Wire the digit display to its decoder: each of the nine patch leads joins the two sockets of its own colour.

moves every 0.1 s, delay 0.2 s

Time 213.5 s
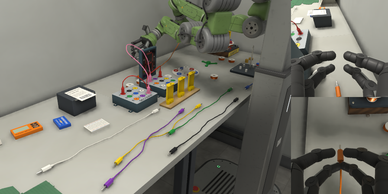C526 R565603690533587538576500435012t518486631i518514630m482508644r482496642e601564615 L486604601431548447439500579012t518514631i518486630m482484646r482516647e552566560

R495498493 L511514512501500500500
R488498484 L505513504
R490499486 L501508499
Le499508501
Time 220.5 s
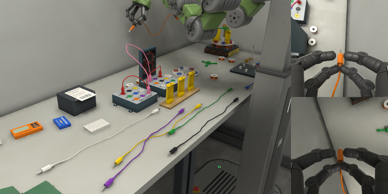C526 R551569695515596524553513416012t518486631i518514630m482508644r482496642e593537626 L485568617460587472423484562012t518514631i518486630m482494644r482508644e544537566

B444498499
B440497500
B442497500
B448498499
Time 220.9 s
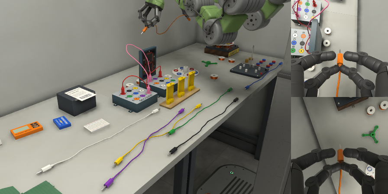C526 R571567678514596524553514416012t518486631i518514630m482508644r482496642e612537611 L506566600459587473423483562012t518514631i518486630m482494644r482508644e562537550

B457498499
B470498500
B484499500
B495503500
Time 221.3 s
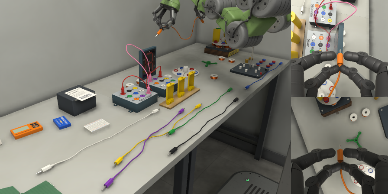C526 R586567665514596525553514416012t518486631i518514630m482508644r482496642e626537599 L520566588459587473423483562012t518514631i518486630m482494644r482508644e575537539

B497510500
B494521501
B490532503
B486542504
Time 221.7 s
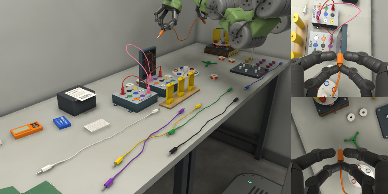C526 R585569664514596524553513416012t518486631i518514630m482508644r482496642e626537597 L519567587459587472423484562012t518514631i518486630m482494644r482508644e576537537

B483549504
B481555504
B480559504
B479562504
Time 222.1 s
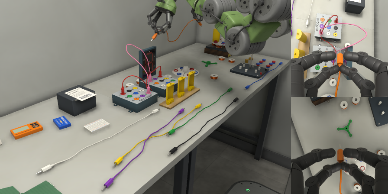C526 R575567643514596525554514417012t518486631i518514630m482508644r482496642e618536579 L510566565459587472423483561012t518514631i518486630m482494644r482508644e568537519

B479562505
B480560505
B482556505
B484550504
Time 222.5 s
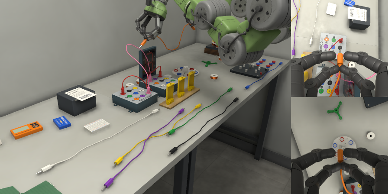C526 R561568617514596525555513417012t518486631i518514630m482508644r482496642e605537554 L497567538460587472422484560012t518514631i518486630m482494644r482508644e556537493

B486543503
B488534502
B492524502
B496513501
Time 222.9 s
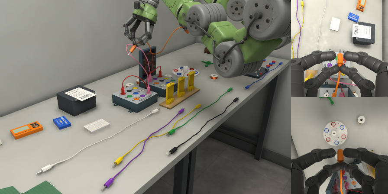C526 R550567595514596525556514418012t518486631i518514630m482508644r482496642e594537532 L487567515460587472421484559012t518514631i518486630m482494644r482508644e546537470

hold
hold
hold
hold
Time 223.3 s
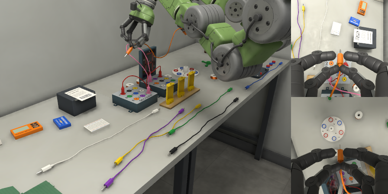C526 R548568591513596525556514418012t518486631i518514630m482508644r482496642e591537525 L485567510460587471421484559012t518514631i518486630m482494644r482508644e543537463

hold
hold
hold
hold
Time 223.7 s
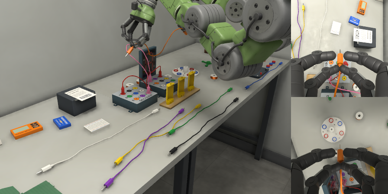C526 R548568591513596525556514418012t518486631i518514630m482508644r482496642e592537525 L485567511460587471421484559012t518514631i518486630m482494644r482508644e544537463

hold
hold
hold
hold
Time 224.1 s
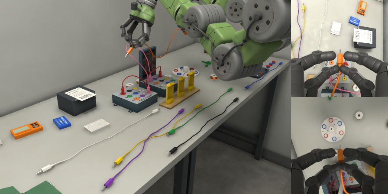C526 R548568591513596525556513418012t518486631i518514630m482508644r482496642e591537525 L485567511460587471421484559012t518514631i518486630m482494644r482508644e543537463

hold
hold
hold
hold
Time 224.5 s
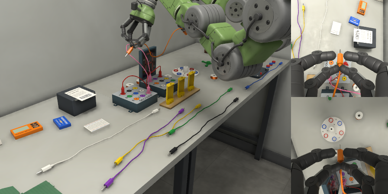C526 R548568591513596525556513418012t518486631i518514630m482508644r482496642e591537525 L485567511460587471421484559012t518514631i518486630m482494644r482508644e543537463

hold
hold
hold
hold
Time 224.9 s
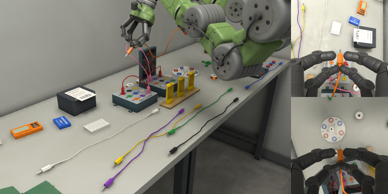C526 R548568591513596525556513418012t518486631i518514630m482508644r482496642e591537525 L485567511460587471421484559012t518514631i518486630m482494644r482508644e543537463

hold
hold
hold
hold
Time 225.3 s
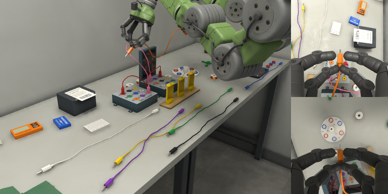C526 R548568591513596525556513418012t518486631i518514630m482508644r482496642e591537525 L485567511460587471421484559012t518514631i518486630m482494644r482508644e543537463

hold
R500501496500501502500 L501501496502498499500
R500504494499503504500 L501504494505496499500
R499508490497507507500 L500508489509492498500
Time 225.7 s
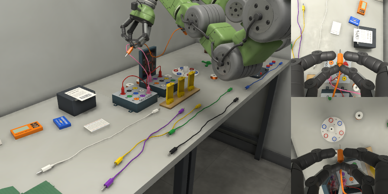C526 R548568591512596525555514418012t518486631i518514630m482508644r482496642e592537525 L485567511461588472420483558012t518514631i518486630m482494644r482508644e543537463

R498511486496510511500 L500511486512489496500
R497513484495510512500e504514499 L501513484513488496500e496514482
R497514484495510512500e504505499 L501514484514487496500e497514480
R497514484495511513500e507501497 L501514485514487496500e497515480
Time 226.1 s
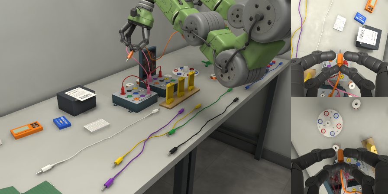C526 R547572587503598520544516412012t518486631i518514630m482508644r482496642e594542525 L485571507468592480413480545012t518514631i518486630m482494644r482508644e542542459

R497515484496511513500e508501495 L501514485514487495500e498516480
R497515484496510513500 L501514486514487495500
R497515483496510513500 L501514486514487496500
R497514484496511513500e506515496 L501515486514487496500e501524480
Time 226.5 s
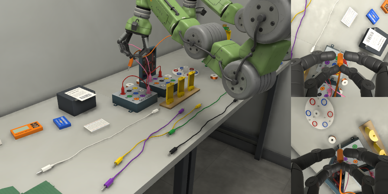C526 R544579580488598513527516405012t518486631i518514630m482508644r482496642e600545520 L486578501477597494405478523012t518514631i518486630m482494644r482508644e542548449

R497514484495511513500 L501515485514488496500
R497515484495510513500 L502514486514488496500
R496515484496510512500 L502514487513487495500
R496515484496511512500 L502515487513487495500
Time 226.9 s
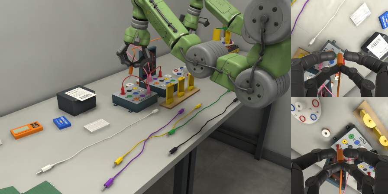C526 R542585574471595510508513401012t518486631i518514630m482508644r482496642e607555515 L486584496482598512402482500012t518514631i518486630m482494644r482508644e543559440

R494515483495510512500 L502515489514488496500
R490515483495509512500e506513493 L503516496513489496500e506527486
R484516482496509511500 L505517505511489497500
R476519481497508509500 L508519517510491497500
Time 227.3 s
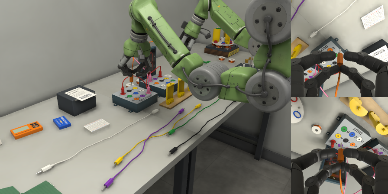C526 R538593566454588510489505401012t518486631i518514630m482508644r482496642e614568507 L487592492485594530403492477012t518514631i518486630m482494644r482508644e545575431

R470521481497506507500 L510520527508493498500
R470523485498504506500 L508522530506495498500
R473526488499503504500 L507525529504497499500
R479527492 L504527522502498500500
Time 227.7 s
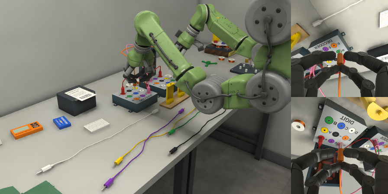C526 R527600559447584511480500402012t518486631i518514630m482508644r482496642e614574503 L490600501485591539406499466012t518514631i518486630m482494644r482508644e547583431

R486525496 L502525514
R494516498 L501515507
R499505499 L501505502
hold
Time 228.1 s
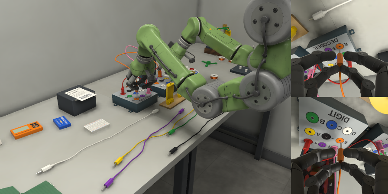C526 R519612557445583511478499402012t518486631i518514630m482508644r482496642e611581502 L491611510485590540407500463012t518514631i518486630m482494644r482508644e548588433

hold
hold
hold
hold
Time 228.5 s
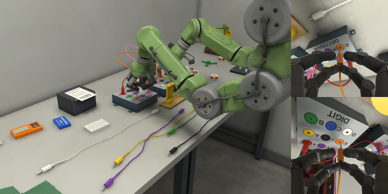C526 R519612557445582512478499402012t518486631i518514630m482508644r482496642e611582503 L492611510484590541407500464012t518514631i518486630m482494644r482508644e548588433

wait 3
L501499500
hold
R501499500
Re488543510 L501499499
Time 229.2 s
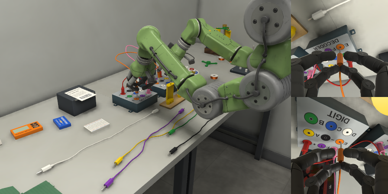C526 R519612557445583512478499402012t518486631i518514630m482508644r482496642e611582503 L492611510484590541407500464012t518514631i518486630m482494644r482508644e548588433

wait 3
R501500499
R500502499 L501500499
R498504500502500501500e497510501 L501502499501500501500e500499500
R496504501503500501500 L501504499
